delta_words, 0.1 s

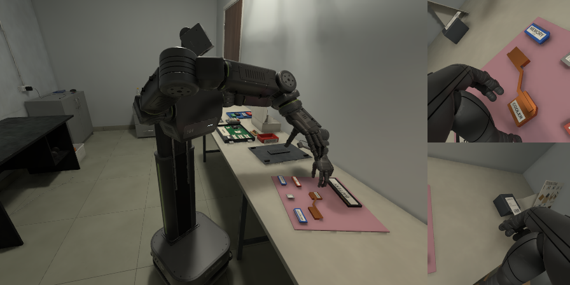R 269 255 524, 0 100 0, 69 0 -72, 81, tips 13 -10 103, 18 89 104, 3 90 105, -11 90 102, -24 88 86. L 462 497 714, 0 100 0, -1 0 100, 55, tips 12 -5 104, 20 -73 105, 5 -73 105, -8 -34 56, -18 -33 50. Base. Camera 572, 0 41 91, 100 -1 0

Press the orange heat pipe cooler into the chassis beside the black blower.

R away 1 tipaway 0 L right 0 tipaway 0 close 1t500500500i500500500m500500500r500500500l501500500 B508494486
